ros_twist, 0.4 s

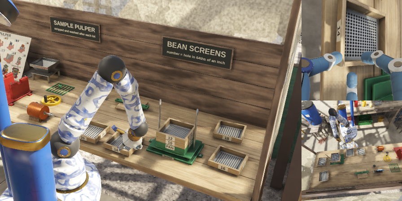R 400 -138 877, 55 36 -76, 75 -61 26, 35, tips 0 -25 146, 21 13 146, -22 13 146. Base. Camera -932 -564 1859, 86 21 -47, 25 -97 3

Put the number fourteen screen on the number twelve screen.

twist: {linear: {x: 0.013, y: -0.010, z: 0.004}, angular: {x: -0.07, y: -0.15, z: 0.07}}
gripper: {position: 0.035}
thumb: {thumb_x: 0.000, thumb_y: 0.000, thumb_z: 0.000}
index: {index_x: 0.000, index_y: 0.000, index_z: 0.000}
middle: {middle_x: 0.000, middle_y: 0.000, middle_z: 0.000}
cmd_vel: {linear: {x: 0.000, y: 0.000}, angular: {z: 0.000}}
